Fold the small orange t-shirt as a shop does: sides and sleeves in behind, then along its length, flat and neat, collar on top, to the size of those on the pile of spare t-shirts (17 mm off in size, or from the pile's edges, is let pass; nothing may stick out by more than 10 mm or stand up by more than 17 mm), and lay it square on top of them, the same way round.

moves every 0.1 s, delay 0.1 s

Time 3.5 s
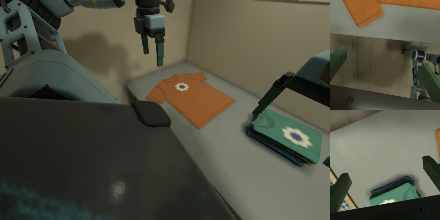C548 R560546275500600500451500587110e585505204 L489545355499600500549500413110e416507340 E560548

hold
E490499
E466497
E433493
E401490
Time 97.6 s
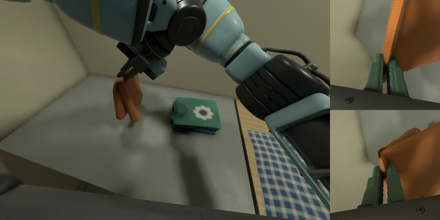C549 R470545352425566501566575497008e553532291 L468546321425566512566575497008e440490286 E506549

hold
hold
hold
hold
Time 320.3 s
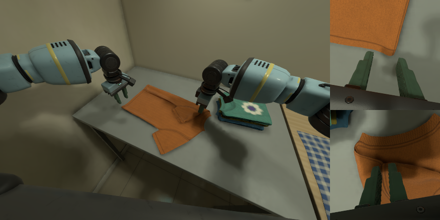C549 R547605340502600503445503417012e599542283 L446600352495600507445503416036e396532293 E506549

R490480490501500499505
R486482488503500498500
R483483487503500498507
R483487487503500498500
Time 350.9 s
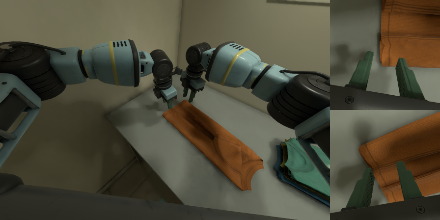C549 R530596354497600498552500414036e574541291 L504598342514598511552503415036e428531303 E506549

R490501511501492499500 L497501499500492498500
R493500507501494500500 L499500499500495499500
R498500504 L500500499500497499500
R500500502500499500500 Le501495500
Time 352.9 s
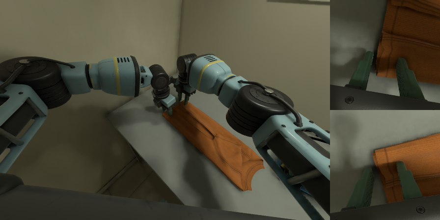C549 R526609359502600494563494423036e552548291 L503610341518598507563494423036e427538303 E506549

L500505500
hold
hold
hold
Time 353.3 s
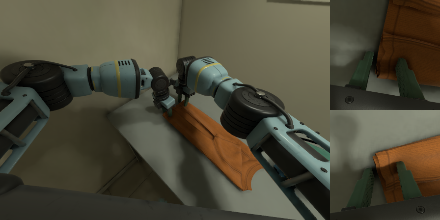C549 R526611359503600494563493423036e550549290 L504613341519598506563493423036e427540303 E506549

R500503500500500500496 L500502500500500500496
hold
R500503500500500500490 L500502500500500500491
hold
hold
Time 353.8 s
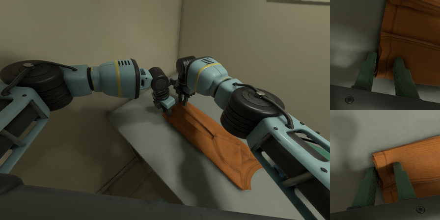C549 R527611359503600493563493423026e550549291 L504613341519598506563493423026e427540304 E506549

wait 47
R499503501500500501492 L499502501500500501492
hold
hold
L500503500
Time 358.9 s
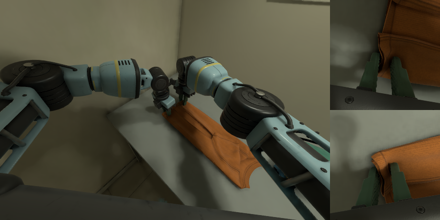C549 R527611359503600493563493423019e549549291 L504612341518598506563493423019e427540304 E506549

R499503501500500500494 L500503500500500500494
hold
hold
hold
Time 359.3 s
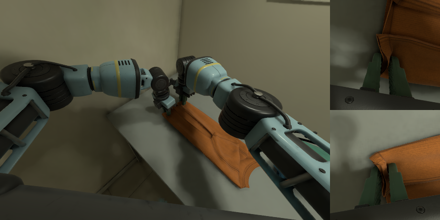C549 R526611359503600493563493423013e548549290 L504612341519598506563493423013e427540304 E506549

R500503501500500501493 L499503501500500501493
R500503501500500501493 L499503501500500501493
hold
hold
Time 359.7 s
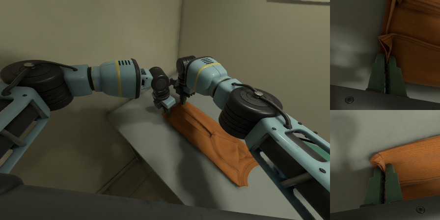C549 R526611359503600493564493423004e549549290 L504612341518598506563493423004e427540304 E506549

hold
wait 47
R501501500 L500500499
R502497498501501501500 L502497497502500501500
R504493495502501502500e541493504 L504492495503500502500
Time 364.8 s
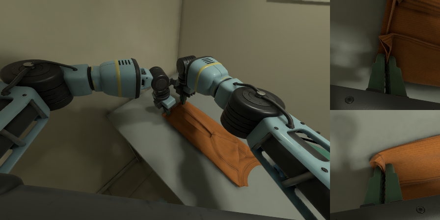C549 R527611359503600493563493423004e550549290 L504612340518598507563494423004e427540303 E506549

R506487493503500503500 L506487493503500503500
R508483491503500504500 L507483491504500504500e509482500
R509481489503500504500 L508482489504500504500
R509481488504500504500 L510481488504500503500
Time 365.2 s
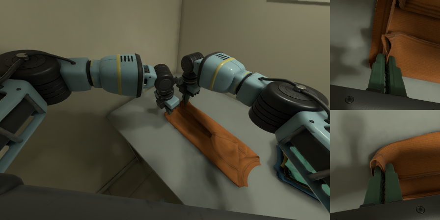C549 R529606356499600497563498423004e568546291 L506607338514598511564500423004e429535303 E506549

R509481488504500504500 L510481488503500502500
R510481488503500504500 L510481488
R510481487503500503500 L510481487501500501500
R511482487503500503500 L510482487
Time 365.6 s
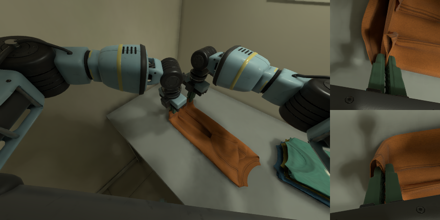C549 R533598351494600503563507423004e584542289 L510599333511598516563505423004e432528303 E506549

R511482487503500503500 L511482487501500501500
R511483487503500503500 L511483486e509485497
R511483486503500503500e524491489 L511483485
R512482486503500503500e526490486 L511483486501500501500
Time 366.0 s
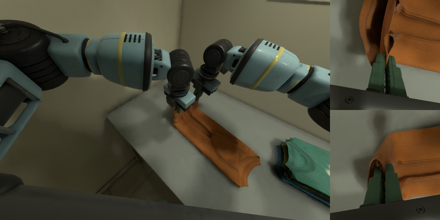C549 R538590345489599509563514423004e596539285 L515591327510598517563507423004e436522302 E506549

R511482486504500503500 L512483486
R511486486503500503500 L511485485501500502500
R512482487504499504500 L512483486
R512484486504499504500 L512484485501500501500
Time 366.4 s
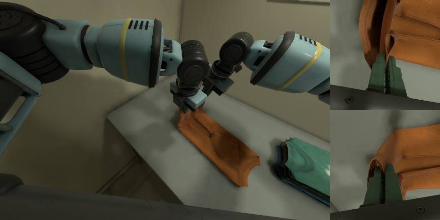C549 R543581338484598515562522424004e607536279 L521583320508598519563510423004e440517300 E506549

R512484485504500504500 L511484485501500501500
R512484485504500503500 L511484485502500502500
R512484486504500503500 L512484486502500502500
R512485486504500504500 L512485485502500502500
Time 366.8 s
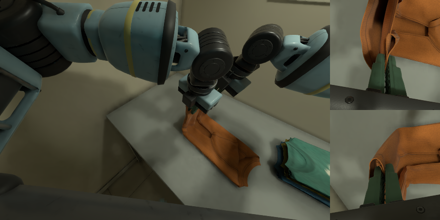C549 R549574332479595522561530427004e617535272 L526575313506598521563513423004e446513299 E506549

R511485486504500504500 L512486486502500501500
R510487487504500503500 L510488487502500501500
R509489489503500503500 L508489489502500502500
R507492492502500503500e511497487 L506492492
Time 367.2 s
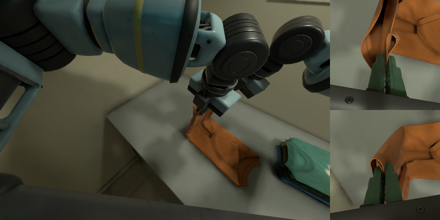C549 R553568326474593528559538428004e625534264 L531569308504597524563516424004e451508296 E506549

R505495495502500502500 L505495494e506494496
R502498497 L502497497
hold
hold
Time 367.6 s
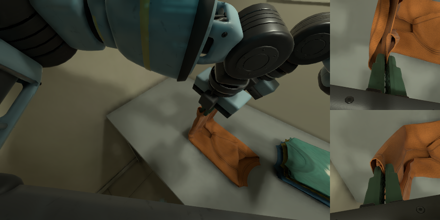C549 R555566324472591530558541429004e628533260 L532567306503597525563518424004e454506294 E506549

hold
hold
R500499500
R499499501 L499500501
R497500502 L497500501 B500499498
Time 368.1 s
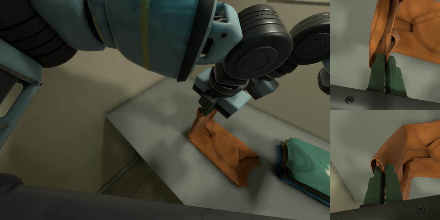C549 R555566324472591530558541429004e628533260 L532567306503597525563517424004e454506294 E506549

R494500503500499500500 L495500502500499500500 B499498495
R492500503500498500500 L493500503 B499497493
R489500504500498500500 L491500503500498500500 B499497492
R486500505500498500500 L488500504500498500500 B499496491
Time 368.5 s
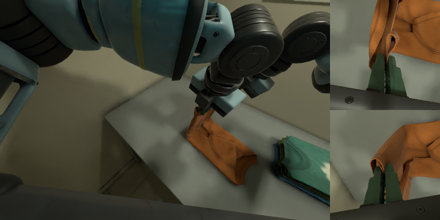C549 R552566325471591529559541430004e626533262 L530567307503597525563517425004e452506295 E506549

R484500506500498500500 L485500505500498500500 B499495488
R483500507500497500500 L484500505500497500500 B498494486
R480500508500497500500 L483500505500497501500 B498494485
R477500508500497500500 L480500505500497501500 B498493484
